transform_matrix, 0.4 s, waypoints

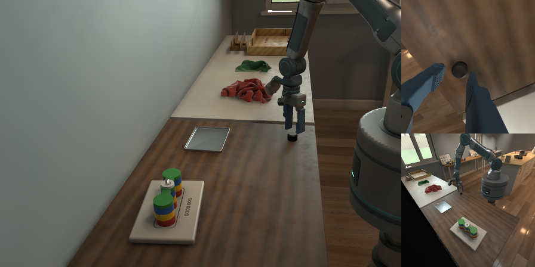R 407 -292 49, -1 0 -100, 79 -62 0, 48. Base. Camera 233 1086 725, 33 -83 -45, -94 -35 -6
matrix: 0.615 0.788 -0.007 0.407 0.788 -0.615 -0.001 -0.292 -0.005 -0.005 -1.000 0.049; gripper: 0.048
base: 0.000 0.000 0.000

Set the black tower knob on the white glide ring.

matrix: 0.615 0.788 0.000 0.408 0.788 -0.615 0.005 -0.288 0.004 -0.003 -1.000 0.018
